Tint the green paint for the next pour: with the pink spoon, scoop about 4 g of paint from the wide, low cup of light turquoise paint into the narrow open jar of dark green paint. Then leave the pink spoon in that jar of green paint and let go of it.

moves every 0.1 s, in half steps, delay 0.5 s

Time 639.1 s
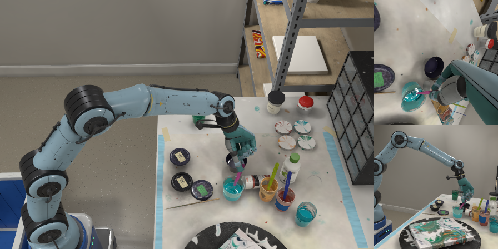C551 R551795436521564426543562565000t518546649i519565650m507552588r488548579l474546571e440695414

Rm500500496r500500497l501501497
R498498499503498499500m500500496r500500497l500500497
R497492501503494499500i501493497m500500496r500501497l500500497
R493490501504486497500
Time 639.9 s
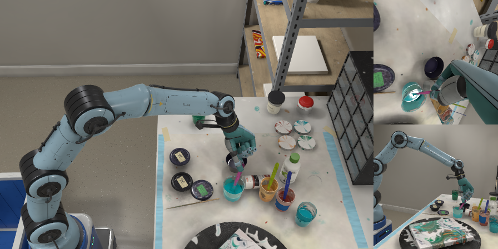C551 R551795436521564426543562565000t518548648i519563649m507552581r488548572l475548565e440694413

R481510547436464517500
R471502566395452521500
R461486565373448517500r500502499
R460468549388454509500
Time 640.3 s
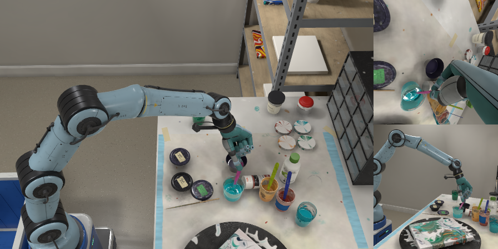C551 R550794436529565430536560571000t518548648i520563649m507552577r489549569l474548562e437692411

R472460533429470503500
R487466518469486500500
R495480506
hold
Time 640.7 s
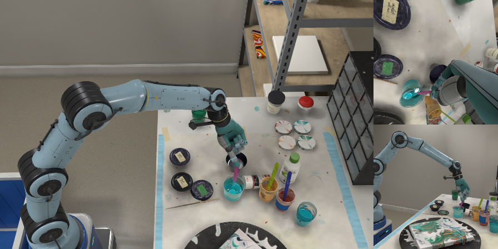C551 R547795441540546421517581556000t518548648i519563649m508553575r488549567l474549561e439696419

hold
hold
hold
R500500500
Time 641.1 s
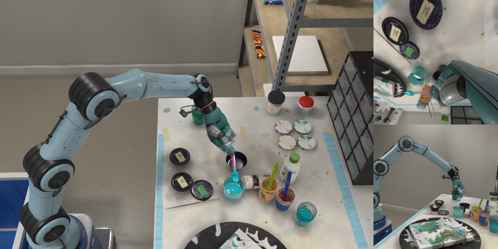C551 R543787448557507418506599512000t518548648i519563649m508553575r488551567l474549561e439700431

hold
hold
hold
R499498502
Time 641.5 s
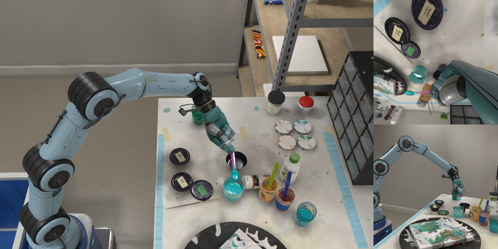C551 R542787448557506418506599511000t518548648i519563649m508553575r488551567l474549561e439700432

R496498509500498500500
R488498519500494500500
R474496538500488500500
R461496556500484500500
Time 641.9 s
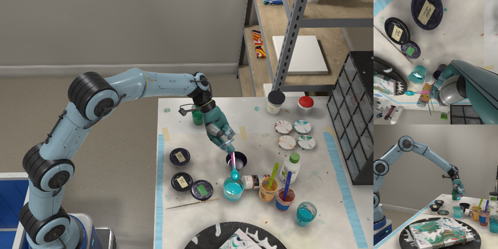C551 R542787448557506418506599511000t518548648i519563649m508553575r488551567l474549561e439700432

R450494573500480500500
R445496582500478500500
R442494585500478500500
R441492587500476500500
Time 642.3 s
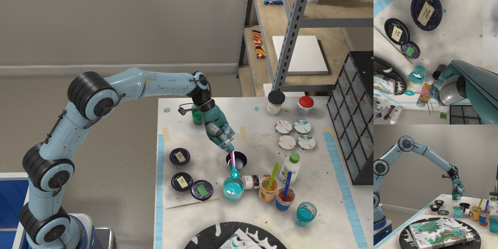C551 R542786450558506419506599512000t518548648i519563649m508553575r488551567l474549561e439700432

R442492585500476500500
R442492585502476501500
R442494585502476501500
R442492585500474500500
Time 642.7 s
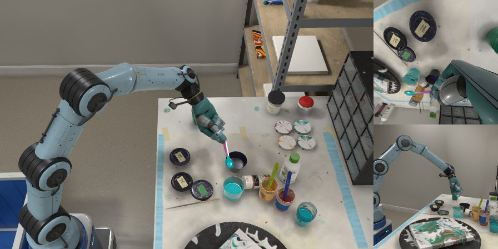C551 R535786461567506426505599512000t518548648i519563649m508553575r488551567l474549561e433698434

R442492585500474500500
R442490585500474500500
R440492584500474500500
R440492584500474500500
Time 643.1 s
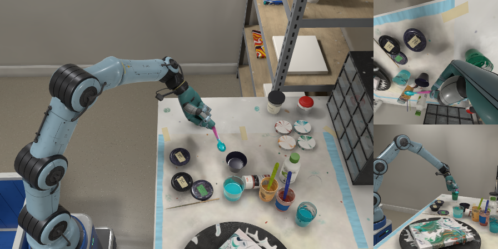C551 R525785477577506436503599513000t518548648i519563649m508553575r488551567l474549561e426697437

R440492584500474500500
R442492585500474500500
R443492583500472500500
R444494581500472500500
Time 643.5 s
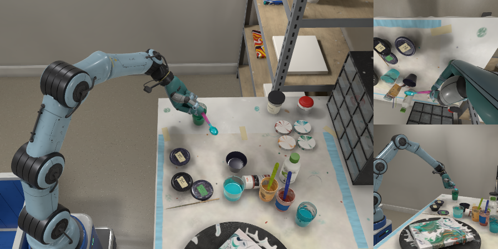C551 R516783490584506447502599513000t518548648i519563649m508553575r488551567l474549561e419696440

R446492576500474500500
R454494569500478500500
R466496550500484500500
R479496534500488500500
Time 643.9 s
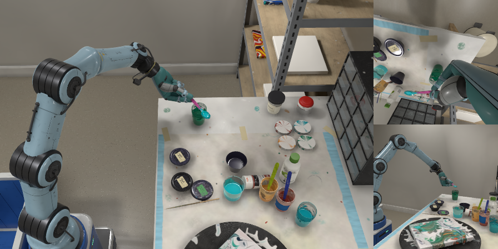C551 R505782508593506462499599513000t518548648i519563649m508553575r488551567l474549561e414696443

R487498516
hold
hold
hold
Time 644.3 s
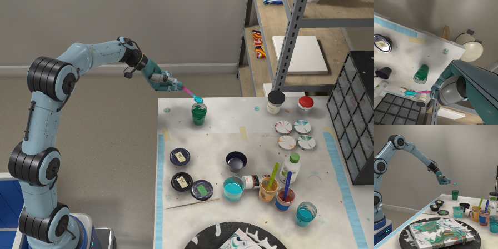C551 R497781521597506476497599513000t518548648i519563649m508553575r488551567l474549561e409696445

hold
hold
hold
hold
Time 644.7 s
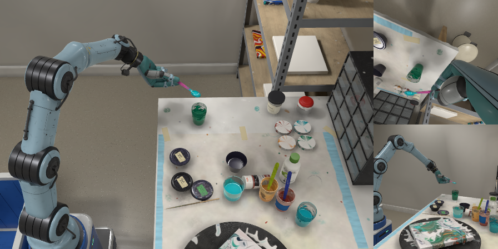C551 R493780527598506482497599512000t518548648i519563649m508553575r488551567l474549561e408696446

hold
hold
hold
hold
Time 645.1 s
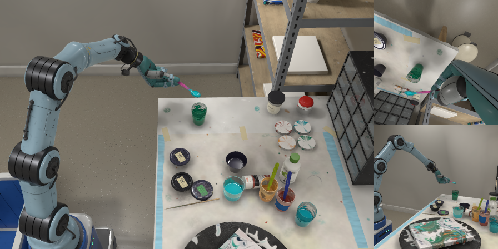C551 R493780527598506482497599513000t518548648i519563649m508553575r488551567l474549561e408696446

hold
hold
R503498499505500507500
R504496496512500513500
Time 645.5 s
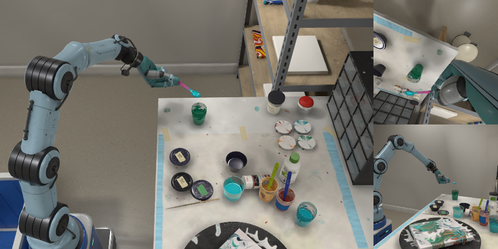C551 R493780527598506482497599513000t518548648i519563649m508553575r488551567l474549561e408696446

R508490493522500522500
R508488488528500530500
R512484486530500535500
R514484485531500536500
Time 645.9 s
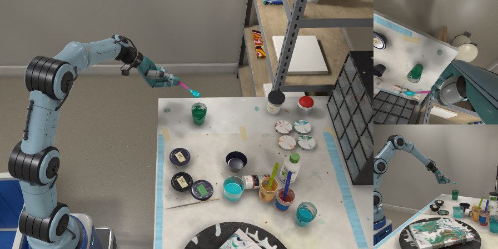C551 R493780527598506482497599513000t518548648i519563649m508553575r488551567l474549561e408696446

R517482484531500536500
R520482483533500537500
R521480481533498537500
R523482480533500537500
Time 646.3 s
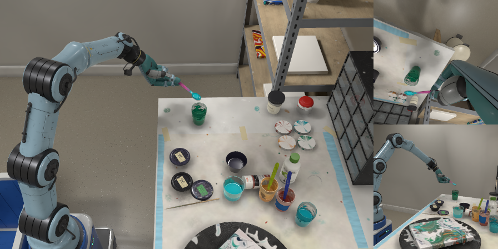C551 R494780526597518483486596523000t518548648i519563649m508553575r488551567l474549561e408693440

R525478477531500536500
R529476474531500536500
R530474470531500536500
R532474471532500534500
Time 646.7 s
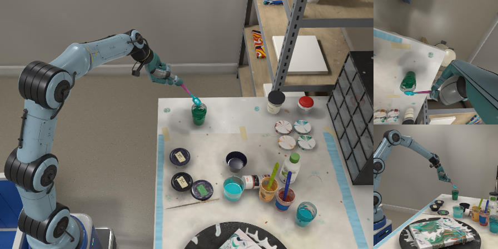C551 R496778524591541489466585540000t518548648i519563649m508553575r488551567l474549561e410689431

R530478477528500530500
R522482482522500522500
R513490488513500513500
hold
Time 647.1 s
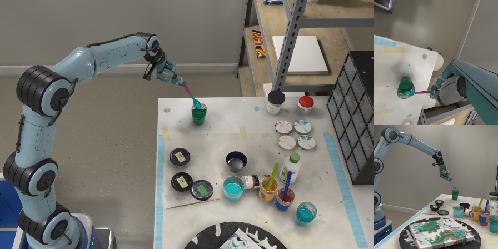C551 R499776520579561499450567555000t518548648i519563649m508553575r488551567l474549561e412686422

hold
R499502502
R493504505494500495500
R487508512488500487500
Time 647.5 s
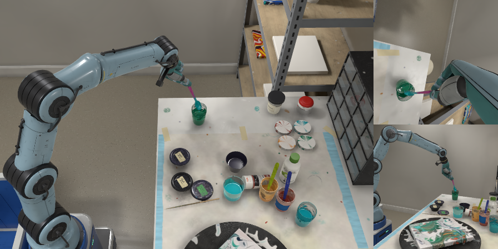C551 R504772517567573510439546564000t518548648i519563649m508553575r488551567l474549561e415685417

R477512520479500479500
R471516526474500471500
R468516529471500468500
R470514528470500467500
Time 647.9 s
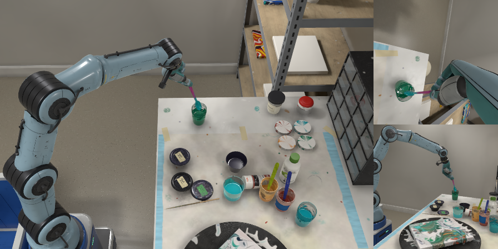C551 R505772516565575513438543566000t518548648i519563649m508553575r488551567l474549561e415685416

R472510524470500467500
R475508523470500467500
R477506520470500465500
R480504517470500465500
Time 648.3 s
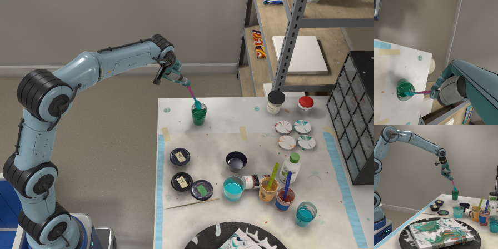C551 R503773518571570507442553562000t518548648i519563649m508553575r488551567l474549561e413685419

R491502504473504469500
R506496492477512475500
R531494464484524483500
R554496442491536491500
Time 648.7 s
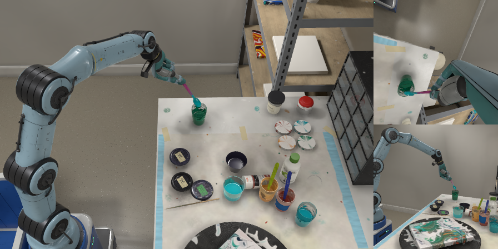C551 R498775522585553494456576549000t518548648i519563649m508553575r488551567l474549561e411687425

R570496423496544498500
R575498417500546500500
R577498413500546500500
R579498410500544500500
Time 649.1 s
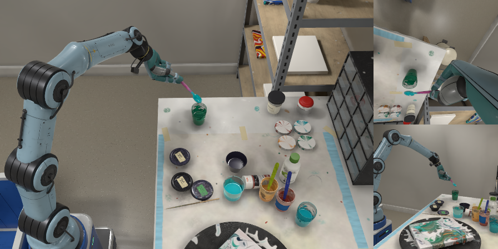C551 R496775524592536487471588537000t518548648i519563649m508553575r488551567l474549561e409689432

R581498411500544500500t502507498l500501500
R581498411500544500500
R579502410502542501500
R576500406504540500500
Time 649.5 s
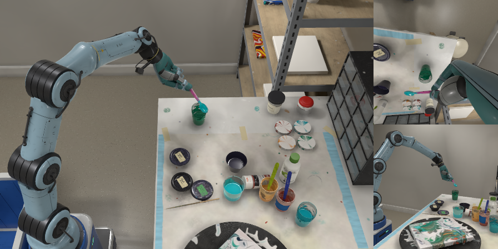C551 R506774511588531463484591537000t518548648i519563649m508553575r488551567l474549561e414691434

R575502403511540501500
R573502403515538501500
R571502399520538501500
R569504398523536498500
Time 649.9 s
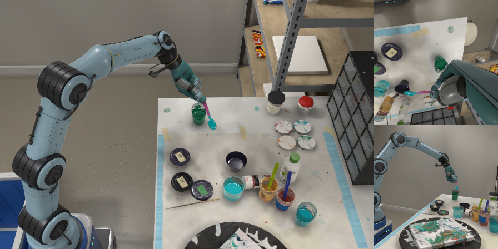C551 R518773496576531443493591540000t518548648i519563649m508553575r488551567l474550561e422693434

R566504394526534497500
R562506394527532496500
R557506394528530494500
R549508402528530494500
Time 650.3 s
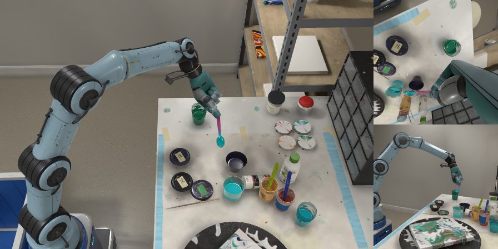C551 R532774477558535426504589546000t518548648i519563649m508553575r488551566l474550561e430694432

R537508422522522496500
R525506445515516496500
R512502472
R504500487
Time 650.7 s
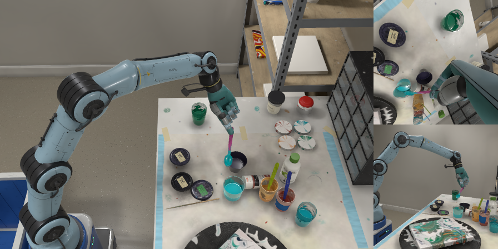C551 R542775461543545422514582555000t518548648i519563649m508553575r488551566l474550561e435694424

hold
hold
hold
hold
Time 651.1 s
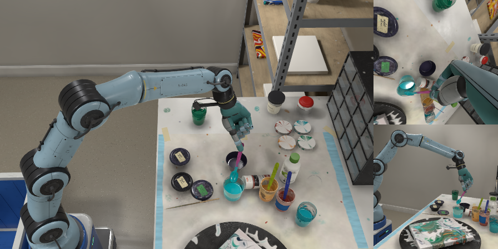C551 R550777445532556423526573563000t518548648i519563649m508553575r488551566l474550561e437692416

hold
hold
hold
hold
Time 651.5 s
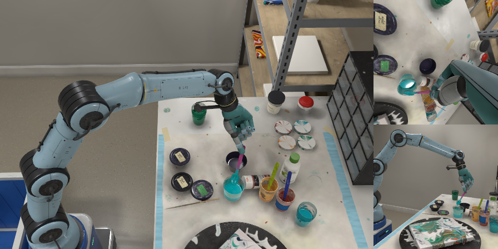C551 R551777442530557424528571564000t518548648i519563649m508553575r488551566l474550561e437692415

hold
hold
hold
hold
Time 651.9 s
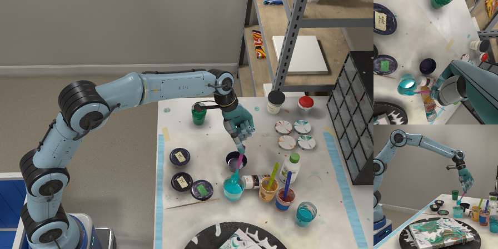C551 R551777442531557424528571564000t518548648i519563649m508553575r488551566l474550561e437692415

hold
hold
R498512495508500497500
R496526487516500495500
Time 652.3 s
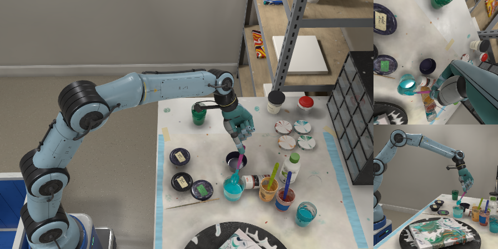C551 R551777442531557424528571564000t518548648i519563649m508553575r488551566l474550561e437692415

R494550477519500494500
R493564474519500494500
R492572476513500496500
R493564479509500496500
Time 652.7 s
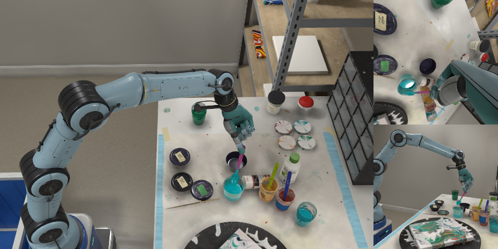C551 R551777442531557424528571564000t518548648i519563649m508553575r488551566l474550561e437692415

R496548487
R497532492
R499516497
R498506504495496502500
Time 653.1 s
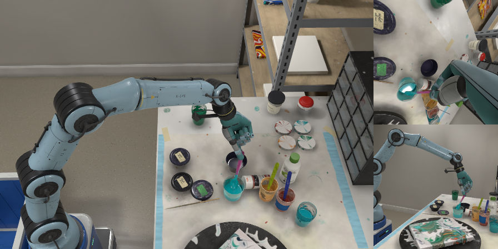C551 R550783440532562428530565570000t518548648i519563649m508553575r488551566l474550561e435691412

R491504531458480513500
R481504560414462520500
R467494571381450519500
R458474557376450512500
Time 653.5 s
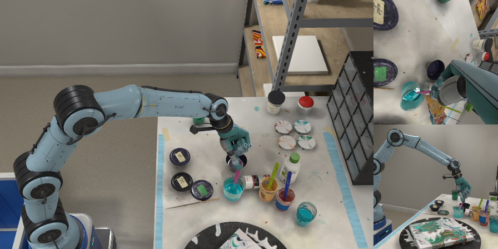C551 R549794437533565431532561573000t518548648i519563649m508553575r488551566l474550561e435692411

R465462538409462504500
R479462525450478502500
R490472511
R496486504
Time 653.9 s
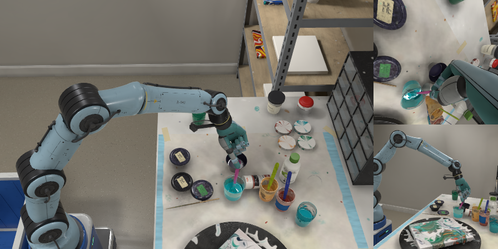C551 R548795440538552423521576562000t518548648i520563649m508553575r488551566l474550561e439695417

hold
hold
hold
R500500500
